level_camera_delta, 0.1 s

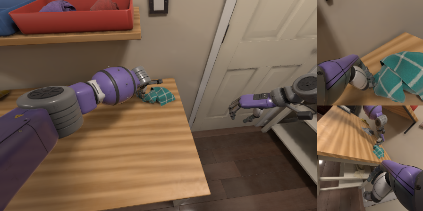R 334 438 315, 0 100 -1, -87 0 49, 29, tips 15 25 124, 21 69 125, 4 69 125, -12 70 121. L -88 498 515, -1 100 1, 27 1 -96, 0, tips 15 -38 125, 20 -52 126, 4 -48 125, -12 -47 122. Base. Head -6 49. Camera 1319, 0 75 66, 100 0 0

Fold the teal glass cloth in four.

R500500500500500500501t500500500m500501500 L496485497500500500500t504469486i499521491m501506497r500500500 E500499
